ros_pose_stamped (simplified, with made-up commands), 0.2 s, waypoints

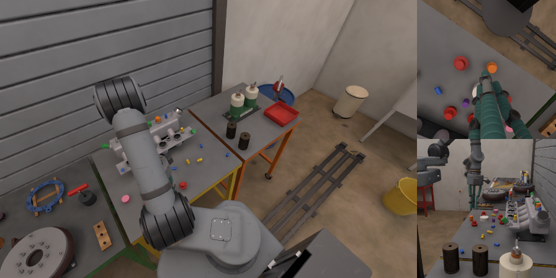R 404 33 939, -7 -11 -99, -97 24 4, 23. Base. Camera 1 122 1716, 52 -40 -76, -61 -79 0
pose: {position: {x: 0.4041, y: 0.0326, z: 0.9394}, orientation: {x: 0.615, y: -0.786, z: 0.022, w: 0.059}}
gripper: {position: 0.0229}
base: {forward: 0.0000, left: 0.0000, turn_left: 0.000}

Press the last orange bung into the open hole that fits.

pose: {position: {x: 0.3897, y: 0.0387, z: 0.9201}, orientation: {x: 0.608, y: -0.785, z: 0.017, w: 0.117}}
